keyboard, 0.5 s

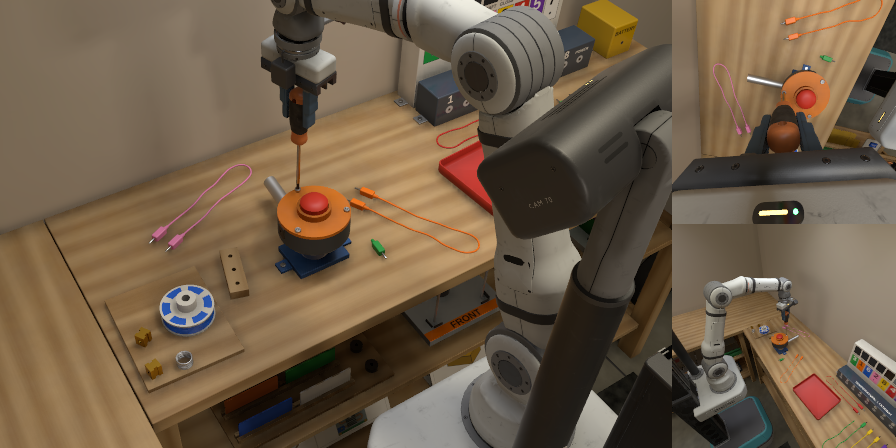R -40 797 1037, 0 100 1, 78 1 -63, 31. Base. Camera 1920, 2 71 71, 100 -2 0

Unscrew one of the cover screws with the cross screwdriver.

> a2 w1 q30 x10
